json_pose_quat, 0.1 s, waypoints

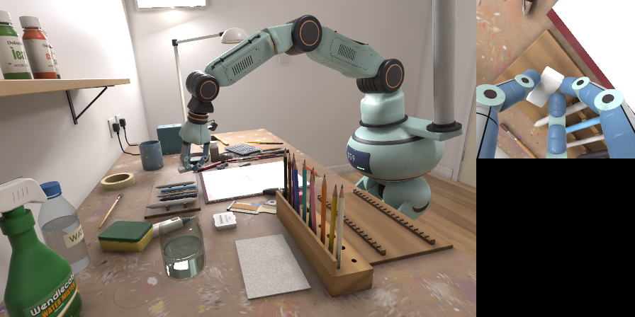R 681 91 63, 24 -19 -95, -28 93 -25, 16, tips 0 -26 152, 11 8 149, -7 6 147. Base. Camera 669 903 328, -16 -94 -30, -98 19 -7
{"arm": {"position": [0.681, 0.091, 0.063], "rotation": [0.106, -0.154, 0.976, -0.113], "gripper": 0.016, "thumb": [0.000, -0.026, 0.152], "index": [0.011, 0.008, 0.149], "middle": [-0.007, 0.006, 0.147]}, "base": [0.000, 0.000, 0.000]}

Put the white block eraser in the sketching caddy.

{"arm": {"position": [0.642, 0.131, 0.073], "rotation": [0.082, -0.348, 0.895, -0.265], "gripper": 0.002, "thumb": [0.000, -0.015, 0.149], "index": [0.008, 0.005, 0.147], "middle": [0.001, -0.004, 0.141]}}
